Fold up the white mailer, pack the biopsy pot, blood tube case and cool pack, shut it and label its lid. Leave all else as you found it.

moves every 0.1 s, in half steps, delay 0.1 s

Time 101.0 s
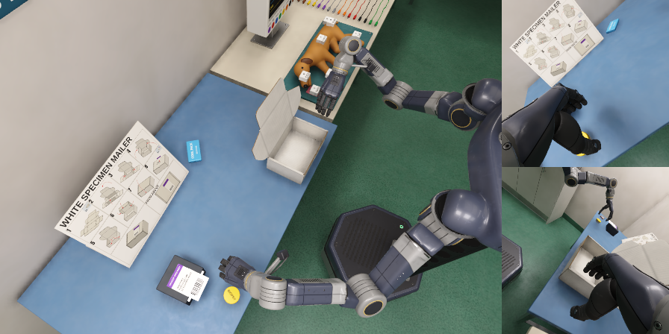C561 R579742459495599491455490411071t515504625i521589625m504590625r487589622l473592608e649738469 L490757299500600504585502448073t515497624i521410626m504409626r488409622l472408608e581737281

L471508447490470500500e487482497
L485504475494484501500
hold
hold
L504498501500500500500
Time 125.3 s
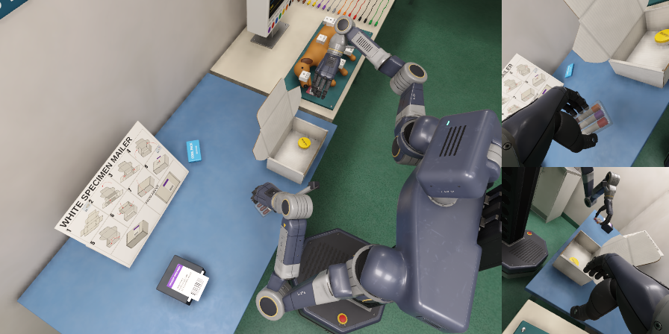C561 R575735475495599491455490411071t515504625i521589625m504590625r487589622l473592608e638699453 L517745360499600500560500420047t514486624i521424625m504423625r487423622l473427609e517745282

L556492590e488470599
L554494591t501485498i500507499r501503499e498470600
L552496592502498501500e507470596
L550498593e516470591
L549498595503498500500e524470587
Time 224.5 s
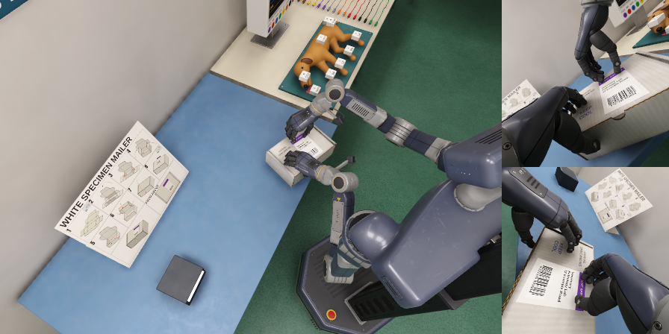C561 R548755431499600500407499463030t515524624i521569625m504569625r487569621l472572609e638735422 L546761401472592528565540435074t514497625i521409625m504406624r487414621l473413609e573770306

R500510500500500497500m499501500
Rt501501500
hold
R501510498
R508512491
R515514481
R520514472m501499500
R522514467m502497500
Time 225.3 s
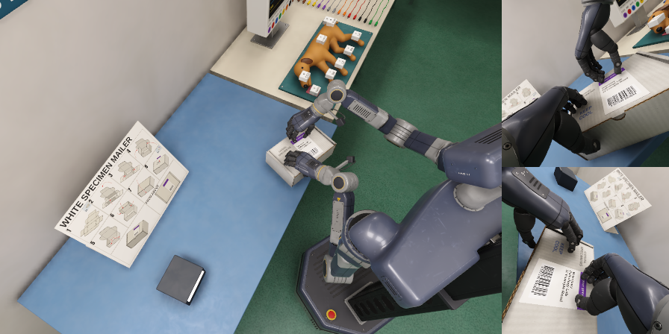C561 R549755430498600501407499464031t515525624i521570626m502572626r487569621l472572609e639736421 L546761401472592528565540436074t514497625i521409625m504407624r487415621l473413609e573770306

R523516462i500499500m503496500
R524516458t500499501
R524516455m505495500
R524516452t499498501i500498499m506494499
R523516449i500499500 Lt510488502i500503500m500503501
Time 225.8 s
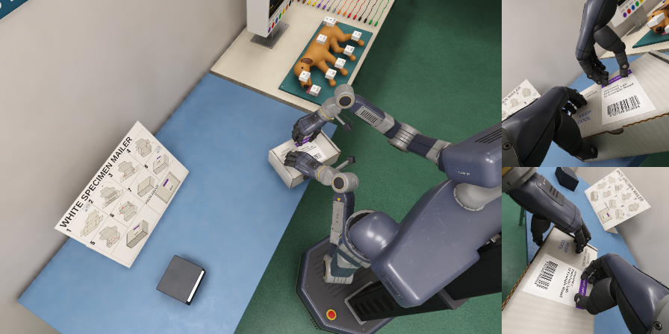C561 R555755426498600502406499467030t517526624i521569626m499572626r487569621l472572609e644741419 L546761401472592528565540435081t505505623i521409625m504408624r487415622l473413609e573770306

R523518447t497497500m507494498 Lt513482503i500505501
R519516448i500501500
R518514471t504497501m500501500 L494522508m499506501
R518514478t504497501m498503501
R517512483t505497501 L495524509
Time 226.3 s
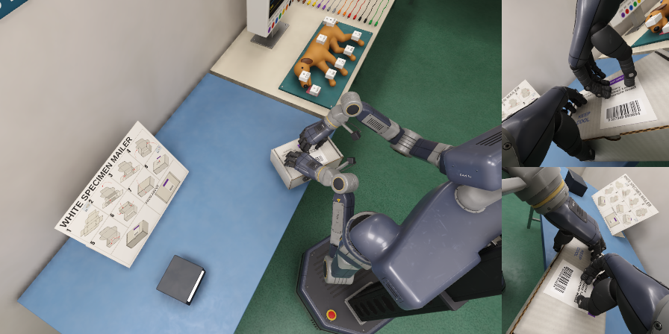C561 R560756416499600501407500463027t511525624i521569625m506566624r487569621l472572609e647745417 L546761400473592528564539434084t501505622i522407625m505405624r488413622l473413609e573771306

R512512489t506496501
Rt507496501
Rm500501500
R499512502t506497500
hold
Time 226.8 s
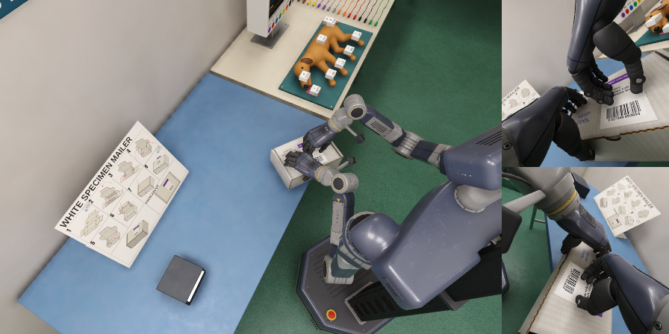C561 R563756413500600501407500463030t514524624i521569625m504569625r487569621l472572609e649747416 L546761400473592528564539434084t501505622i522407625m505405624r488413622l473413609e573771306

hold
R503502490500502500500t501500500
R506496477500506500500t499507499i500498500m500499500
R508496471500512500500t499514497i500494499m500497499
R509504466500514500500t499517496i500492498m500496499 L496524502
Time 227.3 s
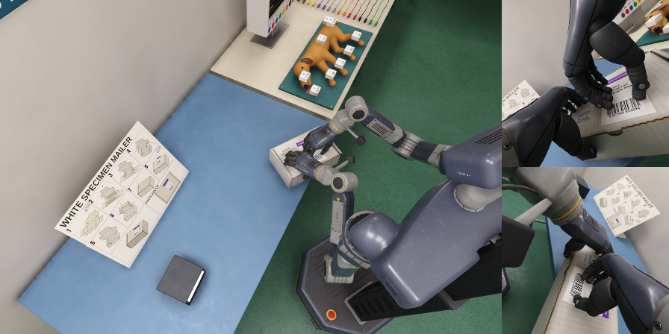C561 R564755411500600501406500465030t517524624i521569625m504569625r487569621l472572609e649748415 L546761401473592528565539434084t506503623i521406625m504403624r488412621l473413609e573771306

R505514478500510500500t499495502i500502501m500501501
R501518493t499490502
R499514502498500499500t499489502
R497514503t499492501i500507501m500504501
R493514512t499492501i501508501m500505501 L496524502
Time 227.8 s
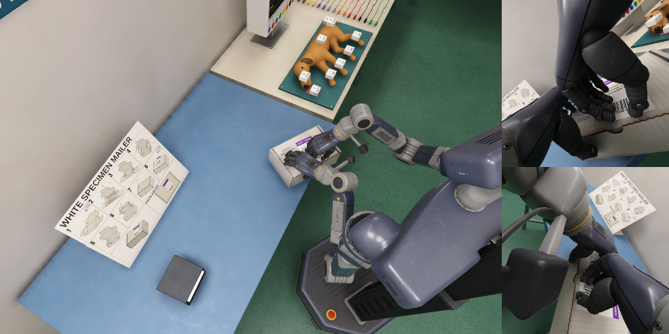C561 R565756406499600501404499472021t516530623i521564624m504566624r487569621l472572609e651751412 L546761401473592528565539434083t506503623i521406625m504402625r488412621l473413609e573770306

R489512522t499492502i501509502m500505502
R486512530t498492502i501508502m500505502
R483514533i500506501m499504502
R484514536t496496501
R484516536
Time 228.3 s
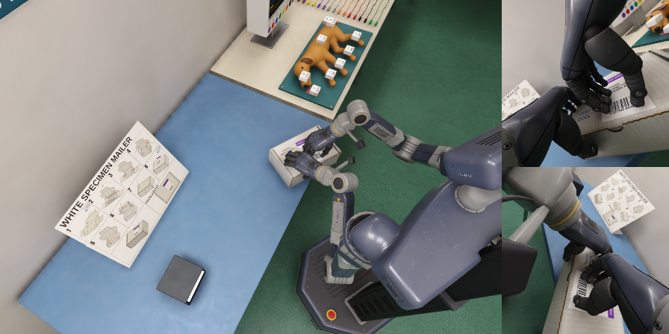C561 R563756410499600500404499472034t518522625i522571626m504570625r487569621l472572609e649749414 L546761401473592528565539435082t508501623i522406625m504403624r488412621l473413609e573770306

R484516536t494499500i499500500
R484516536t494500500i499499500m500502501
R484516536t493501499i499498500
R486516533t493502499
R489516522t494503499i500498500
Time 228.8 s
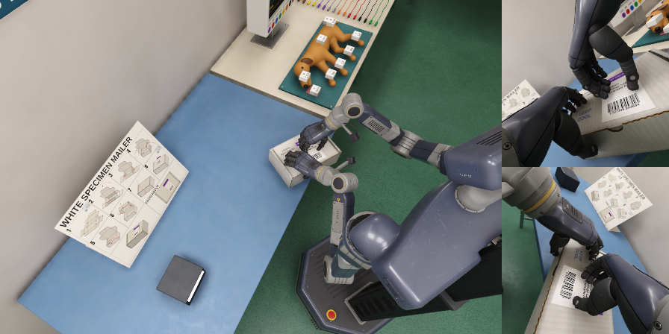C561 R559756417500600500404500472036t517520625i521572626m504570625r487569621l472572609e647746416 L546761401473592528565539435082t508501623i522406625m504403624r488412621l473413609e573771306

Ri500498500m500502501
Rt496503500
Rt497503500
Rt498504500i500498500
R498514506m499501501 L496520505
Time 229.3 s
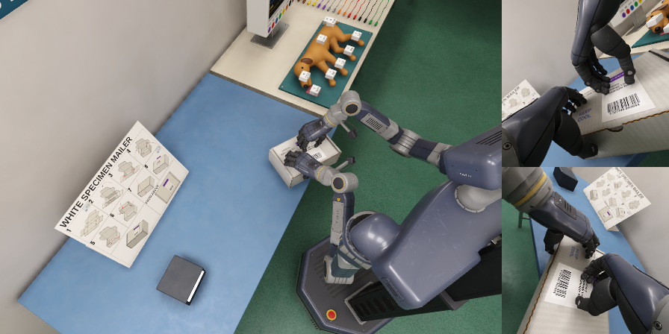C561 R558755420499600500404499472032t513523625i521570626m504570625r487569621l472572609e646745417 L546761401473592528565539435081t508501623i522406625m504403624r488412621l473413609e573771306

Rt499503499 L495518506
R492514509500496500500 L492516506495496493500
R489514514500494500500t500504499m500501501 L490518510495492493500
R481514520500490497500 L484518513497486495500
R473514524500484497500t501503500i499500499 L480518515497482495500
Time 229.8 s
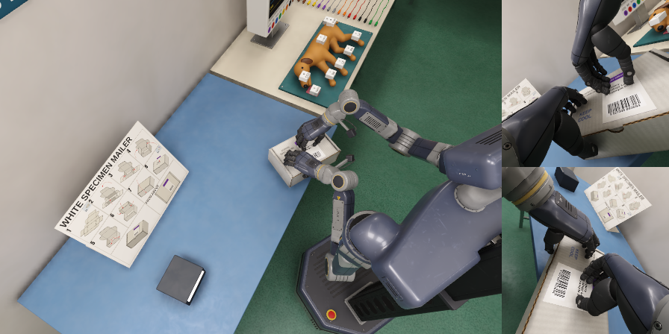C561 R557755421499600500405499469029t513525624i521568626m504569625r487569621l472572609e645744417 L545761402472592527567539436081t508501623i522407625m504404624r488412622l473413609e574771308

R464514528500478497500 L476518519495478493500
R460514530501476498500t501501500i499502500 L471518523495474493500
R457514530500476500500t501501500i500501501m500504502 L470518524497472495500
R457514530498476499500 L471520523497472495500
R460512527498478499500t501501500m500505502 L471520520495474493500
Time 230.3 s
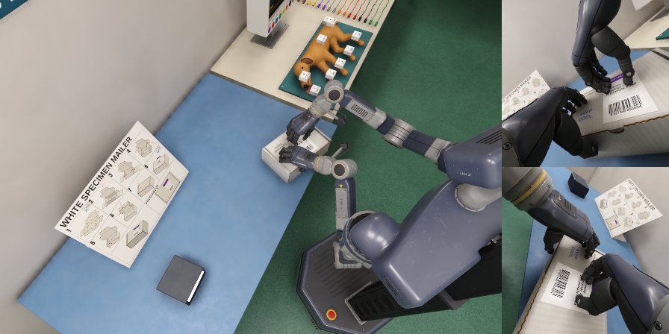C561 R548756429500600500413500451028t514525624i520568625m504567625r487569621l472572609e636735421 L540761407467592521578539451080t508501623i522408625m505405624r488413622l473413609e582769318

R467514522500480500500t501501500i501502500 L473520517495478493500
R475514515500486500500m500506502 L480520512497484495500
R482514509501492498500t501500500 L484520507497488495500
R489512504m499506502 L486518504
R493512502500498500500
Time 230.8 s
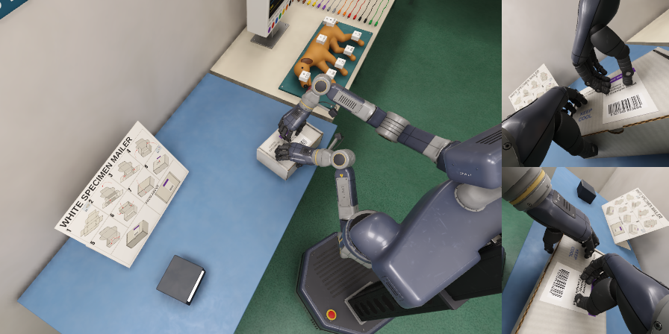C561 R542756433500600501420500440028t515525624i521569625m504568625r487569621l472572609e627726421 L537761411464592516584539462080t508501623i522408625m504405624r487413622l473413609e587767326

Rt500499500m499507502
R497512500
R497510500t500494501i500506501m500511502r500505500l501505500 L491516498t507488501i499506500r500501500
R500492503t500484500i500516500m500521501r500513500l501513500 L496498492498496496500t507493502i499501501m500502501r500496501l499496499
R506470505501500498500t500472500i500528499m500531500r500519500l501516500 L501476483500496497500t507503502i499496501m500494502r500490501l499490497
R520440511t500477499i500523499m500528498r500518501l500516498e513474519 L500440472501498498500t505512499i499487499m500489500r500481500l499485494
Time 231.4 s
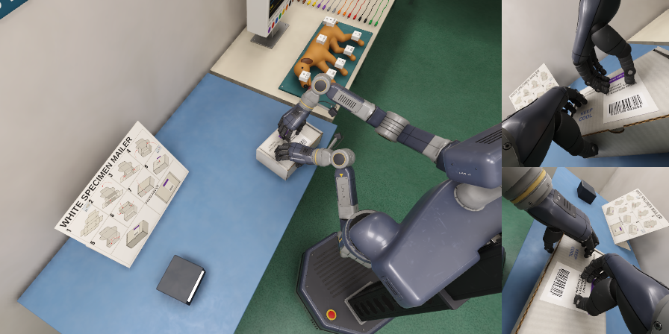C561 R542755434500600500420500440042t516520625i521575626m504577626r487575622l473577610e627725421 L537761410464592516584539462077t510500624i522408626m504406625r487413622l473412609e587767327

R539420516502502501500t499488500i500510500m500509499r500513500l500509498 L499414460500504500500t502514498i500490499m500488500l500489496
R559422525500508503500m500497500l500506498 L488416454497520495500i500492498r500490499
R573434534496514505500t500501500m500493500l500504499 L475430451492538491500r500497499l500498499
R581450540494522508500i500499500m500496500 L467444455490552490500l500498499e501478552
R582462539494526508500 L469456459490556490500
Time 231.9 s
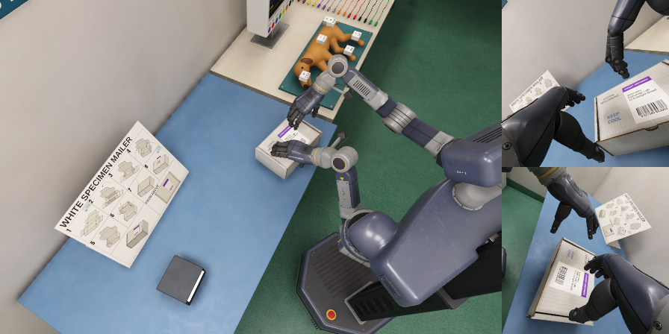C561 R554737440498600500417498445082t515499625i521595625m504596625r487594622l473595607e635722427 L534742400471594518579534449096t515512623i521396625m504394626r487393622l472397603e589764334

R573470531494522508500 L474464466494550492500
R555476522495516506500 L480472474495538493500
R530488511497510503500 L490484484497522497500
hold
hold
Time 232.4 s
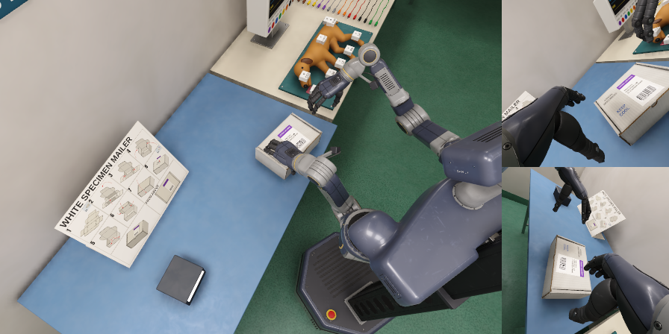C561 R570729448490599497409490461080t515499624i521595625m504595625r487594622l473594607e648727429 L528733393486597521555526420096t515512623i521395625m504394626r487393621l472395602e585756352

hold
hold
hold
hold
hold
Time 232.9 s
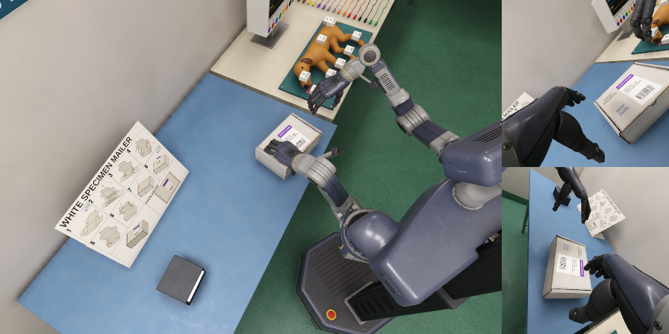C561 R570730448491600497408490461080t515499624i521595625m504595625r487594622l473594607e648726429 L528733393486597521555526420096t515512623i521395625m504394626r487393621l472395602e585756352

hold
hold
hold
hold
hold
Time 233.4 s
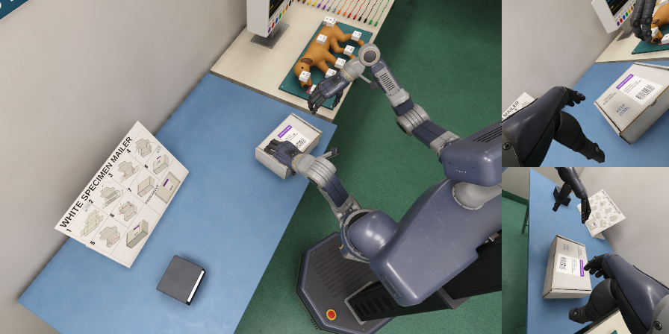C561 R570730448491600497408490461080t515499624i521595625m504595625r487594622l473594607e648726429 L528733393486597521555526420096t515512623i521395625m504394626r487393621l472395602e585756351

done
